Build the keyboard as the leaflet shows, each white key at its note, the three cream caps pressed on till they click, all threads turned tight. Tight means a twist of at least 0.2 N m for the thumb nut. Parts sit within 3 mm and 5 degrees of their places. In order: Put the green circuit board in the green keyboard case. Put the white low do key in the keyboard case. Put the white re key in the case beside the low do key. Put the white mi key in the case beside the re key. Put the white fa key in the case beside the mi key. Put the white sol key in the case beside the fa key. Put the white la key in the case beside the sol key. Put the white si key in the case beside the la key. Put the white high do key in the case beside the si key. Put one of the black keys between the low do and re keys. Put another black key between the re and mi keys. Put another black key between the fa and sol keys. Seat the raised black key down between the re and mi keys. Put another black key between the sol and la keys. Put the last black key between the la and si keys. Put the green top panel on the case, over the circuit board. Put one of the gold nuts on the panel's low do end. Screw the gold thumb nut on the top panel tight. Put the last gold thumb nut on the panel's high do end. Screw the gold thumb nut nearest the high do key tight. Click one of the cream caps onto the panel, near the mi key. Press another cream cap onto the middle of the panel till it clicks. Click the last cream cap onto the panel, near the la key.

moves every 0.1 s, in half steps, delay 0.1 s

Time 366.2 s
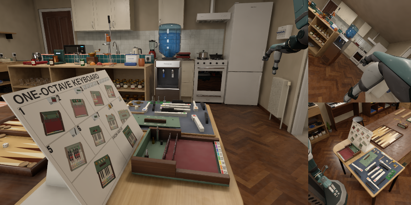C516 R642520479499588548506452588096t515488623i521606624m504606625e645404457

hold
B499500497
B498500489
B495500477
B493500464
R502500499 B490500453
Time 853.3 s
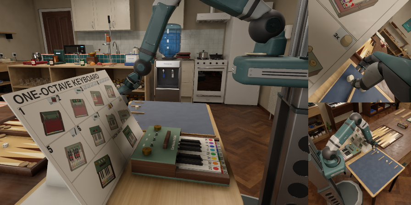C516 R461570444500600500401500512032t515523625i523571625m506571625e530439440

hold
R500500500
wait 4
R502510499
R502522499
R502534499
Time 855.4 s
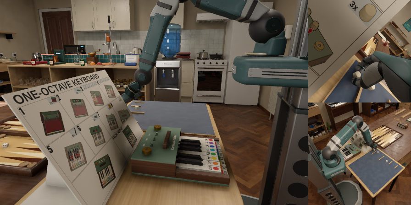C516 R461580444500600500401500511023t515529625i523567625m506566625e526447440

Rt500505500i500496500m500495500
Rt500505500i500495500m500494500
Rt500500499i500495500m500500499
Rt500502499i500499500m500498499
Rt501513496i499497498m500494497
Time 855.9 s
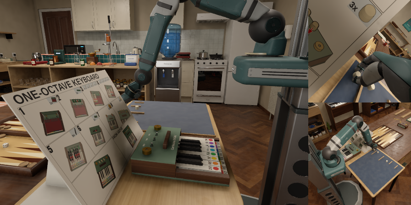C516 R461580444500600500401500511014t515532625i524561626m506561626e526447440

Rt502523493i499493497m499489496
Rt503528489i498489496m499486494
Ri498488496
Rt502525490
hold
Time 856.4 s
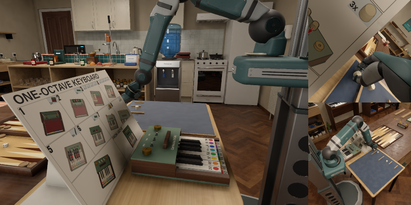C516 R461580444500600500401500511011t516535624i523561625m506561626e526447440

Rt500518493i499492497m500489495
Rt500517494
R500496500
R500490500i499493498
R501478504
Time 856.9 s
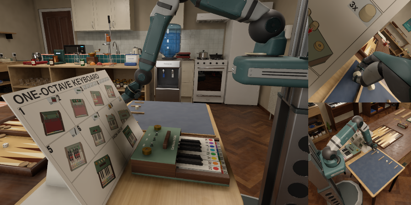C516 R461580444500600500401500511011t516534624i524560625m507561626e526447440

R505468509
R512458513502500499500
R523448514
R540440509
R556432500t500520493i498492498
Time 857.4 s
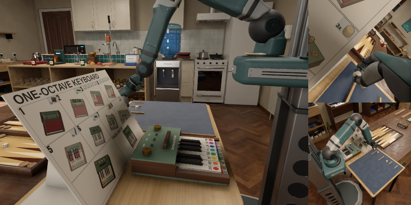C516 R464571446500600501401500512011t516534624i524561625m507561626e531439441

R572440490t501522492i498491497m499488495
R586458481499498498500t501524490i498490496m499487494
R591480468499494498500t501526490i498489496m499486494
R586494450501490498500
R575500428501484498500
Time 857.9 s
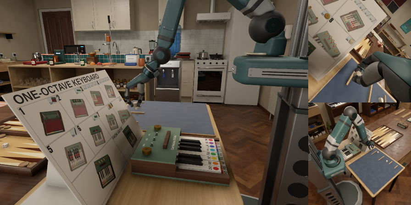C516 R483558442500600502401500510011t516535624i523560625m507561626e542423439

R563500409499478498500
R556500398500474500500
R552500393500472500500
R552502391498472499500
R549502390498472499500
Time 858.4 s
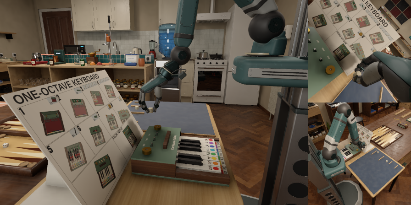C516 R499558421500600502400500490011t515535624i523560625m507561626e546419427

R544500387498472499500
R537500383498470499500
R529500383498470499500
R521500386498472499500
R498500401498478499500
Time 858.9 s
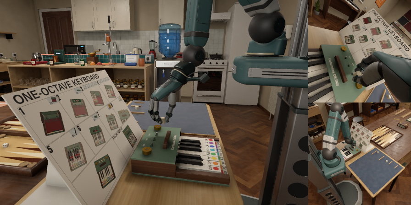C516 R510558393500600501406500465011t515535624i523560625m507561626e550418412

R468502424
R448506450498496501500
R449512473498500501500t502522491i499491497m499486494
R465512487t501519493i499493498m499488495
R484510496t501517494
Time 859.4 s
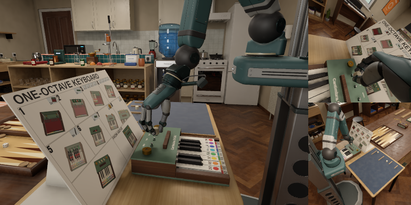C516 R502559377500600500410501456011t515535624i524560625m507561626e549422404

R496508499
hold
hold
hold
hold
hold
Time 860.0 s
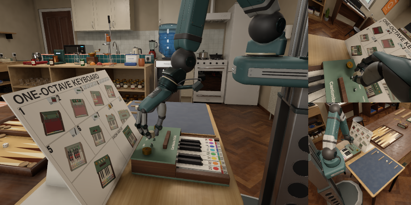C516 R500561376500600500410500456011t516535624i524561625m507561626e547424403

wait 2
R500508500
R499518498
R499520498
R499516498
R500508500
R500504500
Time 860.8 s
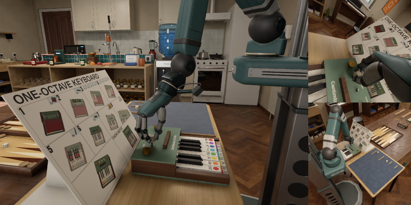C516 R500564376500600500410500456011t516535624i524561625m507561626e545427402

hold
hold
hold
R500502500
R500504500
R500506500
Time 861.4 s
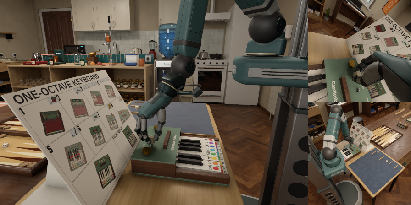C516 R500565376500600500410500456011t516535624i524561625m507561626e544427402

R501508502
R501508502
R500508500t501519493m499488494
R500500500t501522491i498491496m499486493
hold
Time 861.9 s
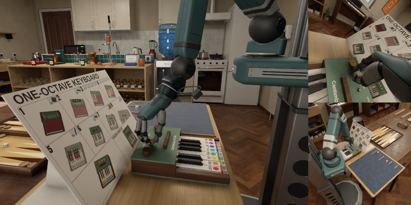C516 R500566376500600500410500456011t516535624i524560625m506561625e544428402

hold
Ri499491497
hold
hold
hold
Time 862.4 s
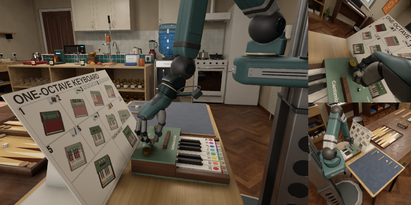C516 R500566376500600500410500456010t516535624i524560624m506560625e544428402

R500502500
R500504500
R500504500t502524490i498490497
R500506500t502525490m499486494
hold
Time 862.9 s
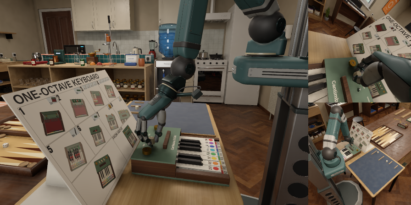C516 R500566376500600500410500456010t516535624i524560625m506560625e544428402

R500500500
hold
hold
hold
hold
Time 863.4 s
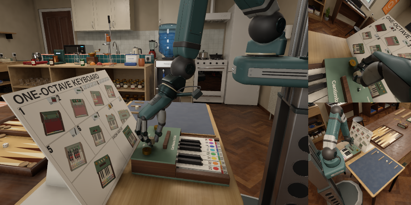C516 R500566376500600500410500456010t516535624i524560625m505560625e544428402

hold
hold
R500502500
R500504500
R500506500
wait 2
R500502500
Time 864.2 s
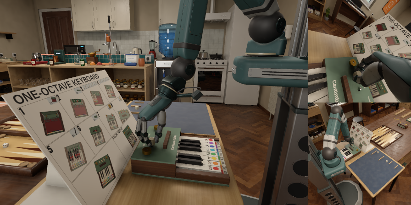C516 R500567376500600500410500456010t516535624i524560625m505560625e543429401

R500504500t501524490i498489496
R500506500
R500506500
R500506500
R500506500
